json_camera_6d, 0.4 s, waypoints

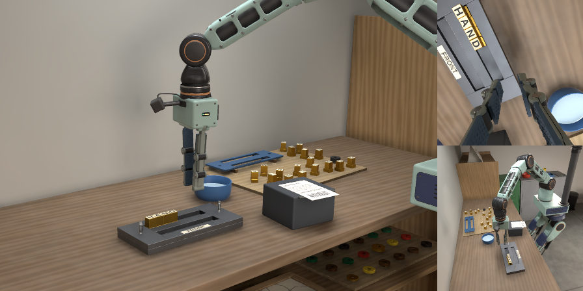R -55 72 1342, -3 97 25, -51 -23 83, 28. Base. Camera 1298, 2 -97 -25
{"arm": {"position": [-0.055, 0.072, 1.342], "rotation": [-0.857, 0.107, -0.504, -0.515, -0.227, 0.827], "gripper": 0.028}, "base": [0.000, 0.000, 0.000]}

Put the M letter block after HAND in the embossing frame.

{"arm": {"position": [0.019, 0.037, 1.471], "rotation": [-0.972, 0.039, -0.234, -0.236, -0.249, 0.939], "gripper": 0.028}, "base": [0.000, 0.000, 0.000]}
